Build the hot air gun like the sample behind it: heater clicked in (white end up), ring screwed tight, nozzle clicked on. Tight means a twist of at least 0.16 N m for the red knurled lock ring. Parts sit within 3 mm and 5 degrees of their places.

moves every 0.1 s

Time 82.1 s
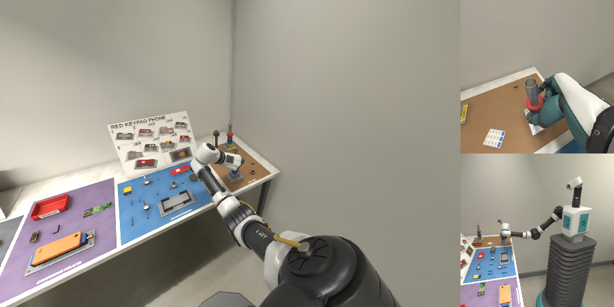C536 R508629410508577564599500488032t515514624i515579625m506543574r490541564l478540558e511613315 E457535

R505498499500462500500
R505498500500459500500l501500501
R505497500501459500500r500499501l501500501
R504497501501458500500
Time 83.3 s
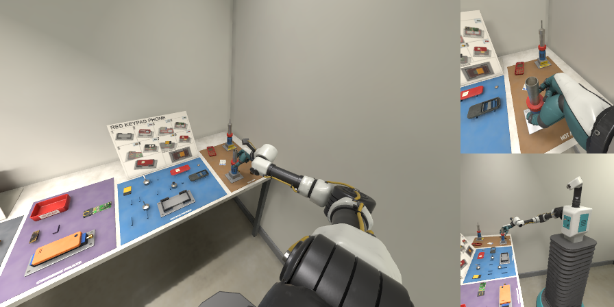C536 R508629411436577504506500600032t515514624i515579625m506543574r490540566l479539560e582588315 E457535

R502497503500479500500
R501498502500480500500
R500498501500480500500
R498498500500481500500
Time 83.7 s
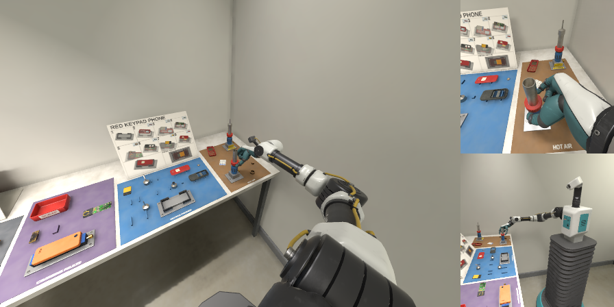C536 R509629412437577485477500597032t515514624i515579625m506543574r490540566l479539560e577586319 E457535

R497498499500483500500
R498498498500489500500
hold
R500498498
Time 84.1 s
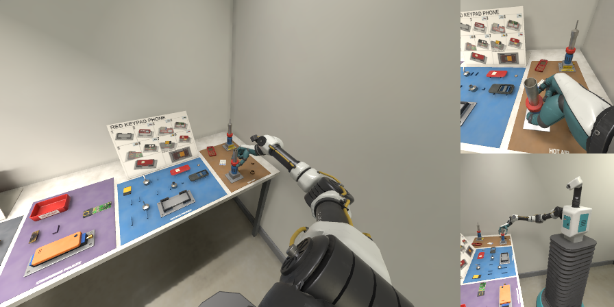C536 R508629411440576477464500593032t515514624i515579625m506543574r490540566l479539560e572589322 E457535

hold
Rt500505500i500495500
hold
Rt500505500i500495500
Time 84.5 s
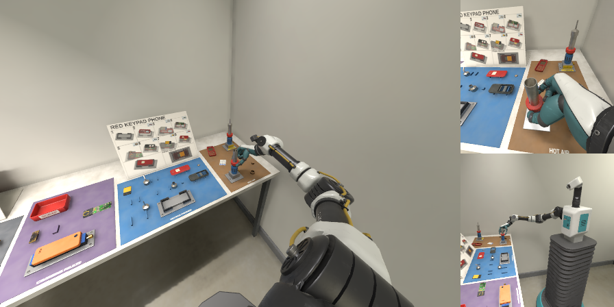C536 R508629411440576477464500593026t515518624i515575625m506543574r490540566l479539560e572589322 E457535

Rt500504500i500495500
Ri500495500
Ri500496500
Rt500511498i501488497m500500498r500500498l500500498
Rt501520496i502480495m500500497r500500497
R500498498500501500500t502522495i503478494m500500497l501500497
R501498498500507499500t502523494i503477493m500500497r500500497
